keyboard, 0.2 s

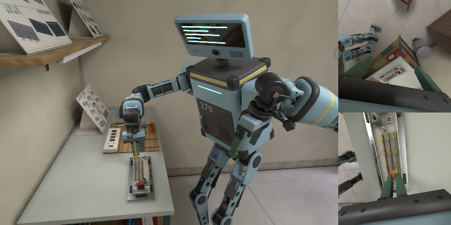R -162 617 1034, 9 99 -7, -97 8 -22, 9. L 241 352 639, -17 97 19, -74 0 -67, 110. Base. Camera 715, 1 35 94, 100 -2 0

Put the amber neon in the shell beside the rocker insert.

R> d6 s47 k1 e2 l1 x9
